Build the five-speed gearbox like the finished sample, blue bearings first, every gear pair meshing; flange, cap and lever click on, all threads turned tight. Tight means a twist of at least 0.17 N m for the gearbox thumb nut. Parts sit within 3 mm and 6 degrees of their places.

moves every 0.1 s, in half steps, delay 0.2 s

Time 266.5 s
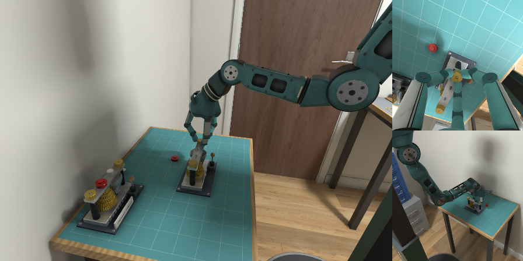C528 R501590403494600502595506469019t500481652i514508651m485509652e580533366

Ri487495493m515494493
Rt500509496i490496495m511496495
R496490500501494502500t500503499i497499499m504499499
R496486500503482501500t500499500i501500500m499500500
R498488501504450498500t500499500m499501500
R498494501506416498500t500497500i501500499m499501499
R498500501506398498500t500497500i501501499m498501499
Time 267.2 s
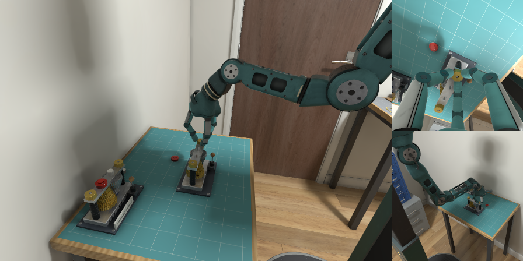C528 R501589403494600503596506475020t500481652i516509652m484509653e580533366

R501502502506394498500i502501500m498501500
R499500503506392498500m498501500
R498500501506392498500i502501501m498501501
R500500500507392497500t500499500i502501501m498501500
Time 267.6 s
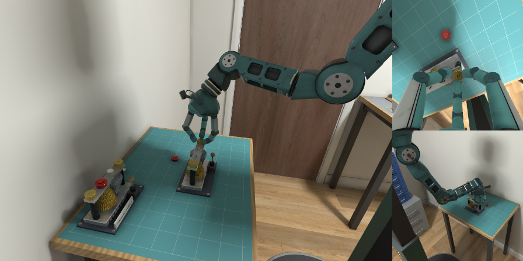C528 R501588403494600503591504541024t500478652i517510651m483510652e575530372

R500500500507392497500i502501501
R500498500507392495500m499501500
R498498501505392496500
R498500501505392496500
